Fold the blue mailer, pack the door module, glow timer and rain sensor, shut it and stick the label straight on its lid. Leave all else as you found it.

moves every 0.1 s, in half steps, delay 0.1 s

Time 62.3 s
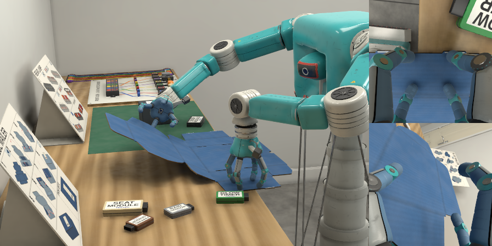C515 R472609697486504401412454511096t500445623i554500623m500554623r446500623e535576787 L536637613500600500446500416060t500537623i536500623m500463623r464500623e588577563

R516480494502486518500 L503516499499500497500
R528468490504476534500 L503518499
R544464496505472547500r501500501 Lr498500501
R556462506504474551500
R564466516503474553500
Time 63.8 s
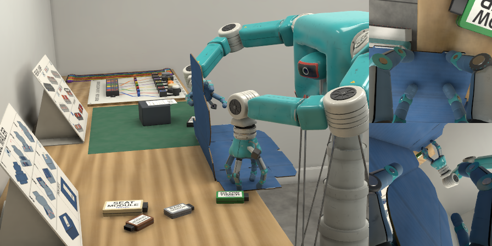C515 R516604708521529406527407477095t500446623i554500623m500554623r445500623e543563812 L536637614501600501446501416059t500536623i537500623m500463623r465500623e587578563

R550532519518480553500 Lm500499501
R544534520522478551500 Lt500501500r495500502
R540534519525476546500
R534534521529476543500
R530534520531478540500 Lr495500501
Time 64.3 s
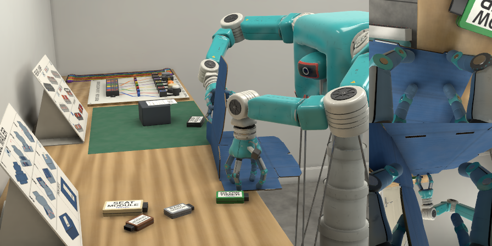C515 R528614714519555419571435472095t500446623i554500623m500554623r444500623e546554816 L536637614501600501446501416060t500537623i536500623m500463623r464500623e588578563

R520524516529482529500
R510514507519488515500
R492492494497504491500t500499501
R476472482475520466500r506500501
R456456473465530448500 Lr494500502
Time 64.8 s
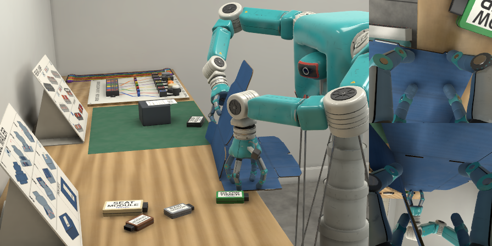C515 R530617716517566426579446470096t500445623i554500623m500554623r446500623e544544813 L536637614501600501446502416060t500537623i536500623m500463623r464500623e587578563

R443446467464532435500 Lt500499500
R433444463467534427500r502500500
R426450463472532423500r501500500
R418456464480530419500t500500499r499500500 Li500500501m500499500
R410466466486526416500 Lr494500501
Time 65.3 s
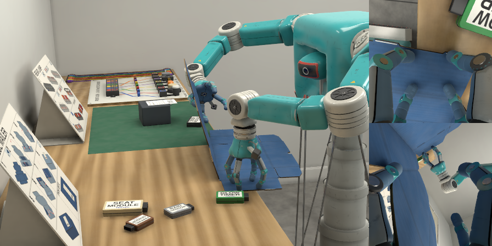C515 R514603707521528406520405477096t500445624i554500623m500554623r449500623e544561812 L536637614501600501446501416060t500537623i536500623m500463623r464500623e588578563

R402478466491526417500r498500500
R400492469494528419500r498500500
R406504475497528426500r498500500 Li501500501
R419510484498524438500r498500500
R452508492500516464500
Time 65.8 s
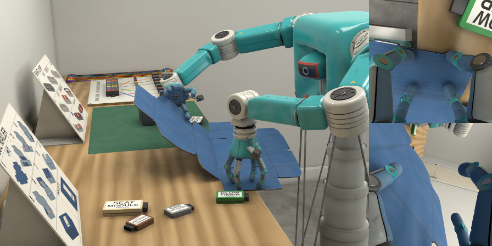C515 R488600700510508401446417488096t500445623i554500623m500554623r447500624e536568796 L536637614501600501446501416060t500536623i536500623m500463623r464500623e587578563

R483502496501506488500 Lt500501500
Lr493500502
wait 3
R501500498
hold
R501498498 Li502500501
hold
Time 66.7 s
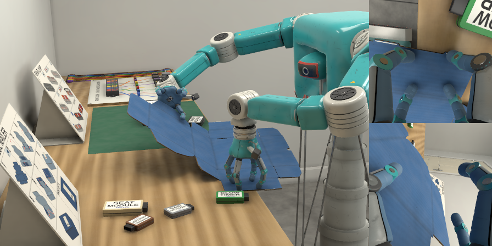C515 R484600699506507400437423490096t500445623i554500623m500554623r446500624e535569793 L536637614501600501446501416060t500537623i536500623m500463623r463500623e587578563

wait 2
R500504500
R501510503
R500512507
R501512510
R501510517
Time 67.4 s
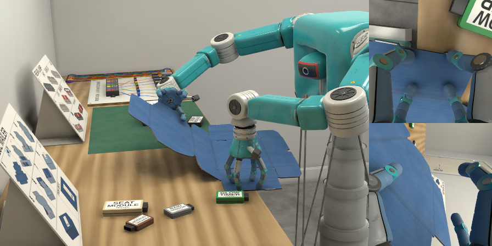C515 R485602701506507400437423490096t500445623i554500623m500554623r446500624e535570793 L536637614501600501446501416060t500537623i536500623m500463623r463500623e587578563

R503508524 Lr492500502
R504504527
R504502522
R502500511 Lt500500501i503500501
hold
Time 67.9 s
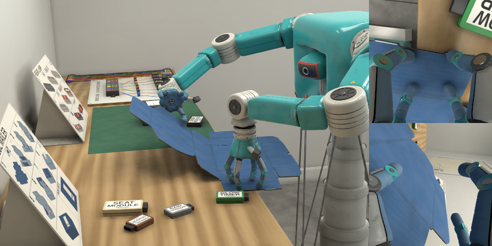C515 R486604707506507400437423490096t500445623i554500623m500554623r446500624e537571797 L536637614501600501446501416060t500537623i536500623m500463623r463500623e587578563

hold
hold
L504504498t500500499m500500501r492500502
L504488501
R500498500 L502472508
L498462525500502500500i499500499m500500499r501500500
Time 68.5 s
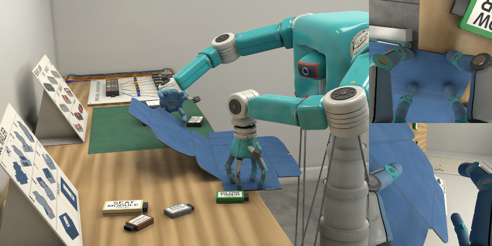C515 R485605707506507400437423490096t500445623i554500623m500554623r446500624e537571797 L536636613502600501446501416060t500537623i538500624m500463624r459500625e588577563

L493470565500508500500i498500499r505500498
L486484604500512500500m500500499r506500498
L481494629499514502500
L479496635499516504500
R499500502 L482496635501516503500r501500500
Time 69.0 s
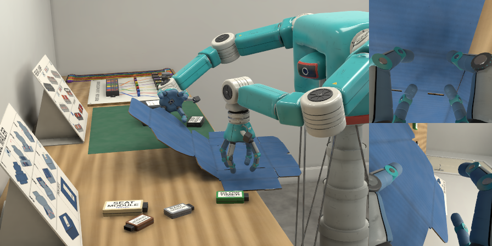C515 R485605707506507400437423490096t500445623i554500623m500554623r446500624e537571797 L533631633501600500440501420060t500537623i537500623m500463623r462500623e574580574

R496502502 L482500620501512503500r501500500
R492506504 L482512582499508502500
R489506505 L482524538
R491506503 L481524511502502501500
R494504501 L480516501
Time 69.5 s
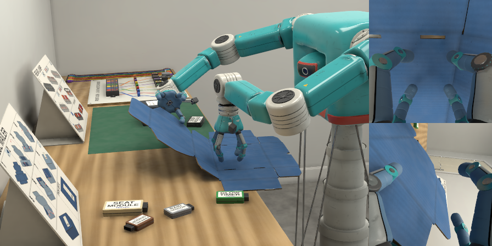C515 R483606708506507400437423490096t500445623i554500623m500554623r446500624e536572795 L528633659500600499432499426060t500537623i537500623m500463623r463500623e560584594

R490502501 L478508500
R479500498500498500500 L477502502500498500500
R467500495500494500500 L473498501500494500500
R460500495 L470498502500494500500
R458496494503502502500 L469498503500494500500
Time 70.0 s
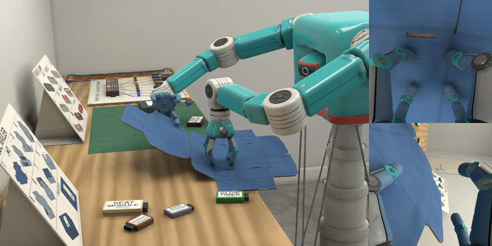C515 R478607708508507401437423489096t500445623i554500623m500554623r446500624e534574787 L521636659500600500433500425060t500537623i537500623m500463623r464500623e559585597

R458496494506510502500 L469498503500492500500
R460496492508516503500 L471496504500492500500
R464496493508516503500 L473496504499494502500
R473496497506514502500 L479498503499496502500r498500500
R482498498503512502500 L486498503r498500500
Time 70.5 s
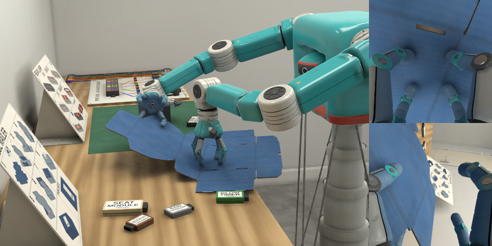C515 R467607706500512401438422490096t500445623i554500623m500554623r446500624e532575777 L512636660500600500438500421060t500537623i537500623m500463623r464500623e556583602

R491498499 L494498501500498500500r498500501
R497498501502502501500
L500498500r498500501
R502496501 Lr497500501
hold
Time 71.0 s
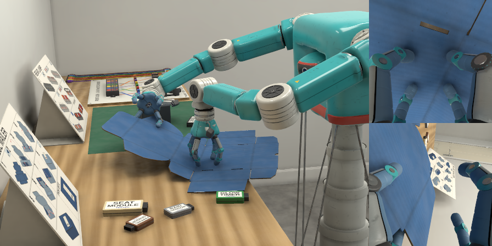C515 R464607705495515401438422492096t500445623i554500623m500554623r446500624e532574777 L510636661499600500439499421060t500537623i537500623m500463623r464500623e555583604

hold
R502496501
R503494502
hold
hold
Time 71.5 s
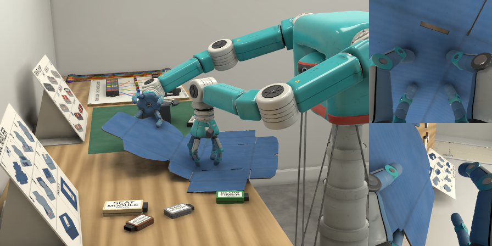C515 R464607706495515401438422492096t500445623i554500623m500554623r446500624e532574777 L510636661499600500439499421060t500537623i537500623m500463623r464500623e555583603

hold
R507500514494508487500 Lr496500500
R515502532489516473500
R520504542486522467500 L502500501500500500500
R526506537485522466500e525500577 Lr497500501
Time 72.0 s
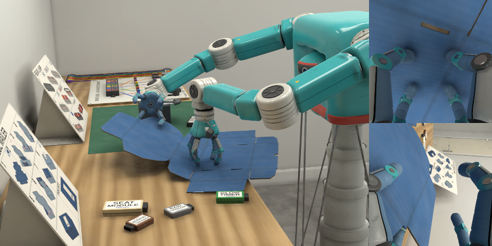C515 R465607710489510401428430501096t500445623i554500623m500554623r446500624e535574789 L510636661499600500439499421060t500537623i537500623m500463623r463500623e555583603

R538516518483520472500 L503502499
R548526501483520479500 L503506499
R554532488483518482500
R552528480484514484500
R534520475487510491500 L500504500r489500502
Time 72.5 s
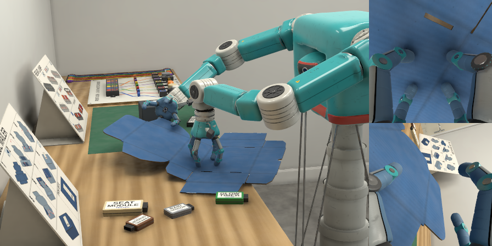C515 R474613713473501404417449523096t500445623i554500623m500554623r445500623e542579802 L511636661499600500439499421060t500537623i537500623m500463623r469500622e555583603

R512510475492506494500 L499504502r488500502
R497502472 L501504503500498500500r487500503
R486496474497502501500 L502504504500494500500r486500503
R478494478496502502500 L501504506501490498500r485500503
R475494481 L502504508501490498500r484500503
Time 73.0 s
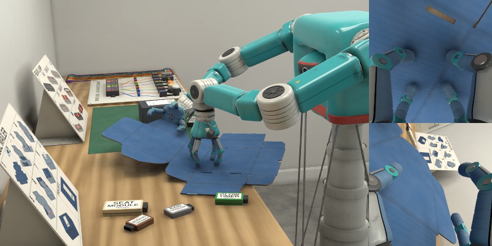C515 R476616708468497405416455530096t500445623i554500623m500554623r445500623e543585800 L510636661498600500442499418060t500537623i537500623m500463623r468500622e555583603

R473496479496502502500 L502504508501490498500r484500503
R475496481496502502500 L502504508499488497500r484500502
R478494483 L501506506499488497500r484500502
R481494485 L501506506500492500500
R490496486497502501500
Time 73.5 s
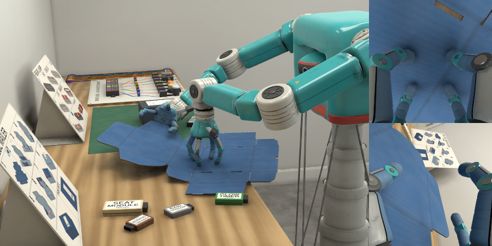C515 R469615706467495406417454531096t500445623i554500623m500554623r445500623e540585793 L510636662499600500451499413060t500537623i537500623m500463623r464500623e555584604

L502506504499500497500
R501498491497500501500 Li500500501
hold
hold
hold
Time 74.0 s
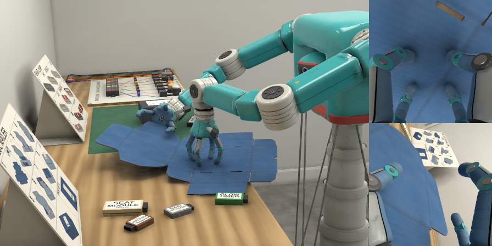C515 R468615705467495406417455532096t500445623i554500623m500554623r445500623e540586792 L510636662498600500452499412060t500537623i536500623m500463623r463500623e555583605

L507490500501500498500
L509476489502500501500i501500500
L496466463507500512500
L478462435512500525500r506500499
L464464413519500537500r511500498
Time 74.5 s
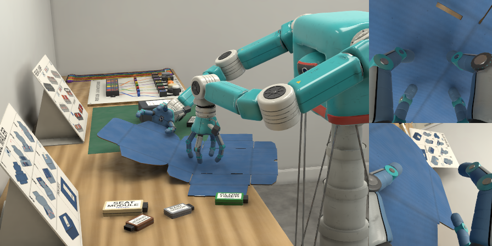C515 R468615704467494406417455532096t500445623i554500623m500554623r445500623e540586791 L510632659495600502452499412060t500537623i537500624m500463623r451500625e556582600

L453468401524500543500r512500498
L451472397525502546500r507500499
L451474400523500544500
L454482411520500538500
L456496425514500529500r501500500
